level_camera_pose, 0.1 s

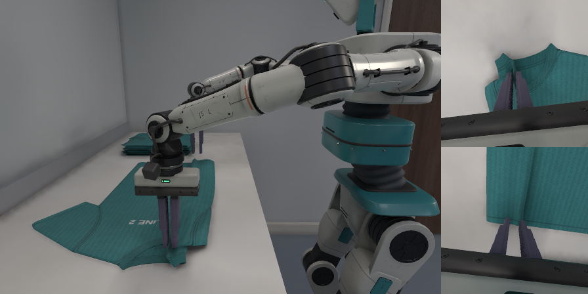R -100 330 1174, 0 100 0, -100 0 2, 21. L -110 365 553, -1 100 0, -100 -1 1, 8. Base. Camera 399, 0 26 97, 100 -1 0
R475583544500600500400500502021 L472591388499600500400499501008 B500500500

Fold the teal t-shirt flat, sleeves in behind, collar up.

R480582544500600500400500502016 L473591388499600500400499501008
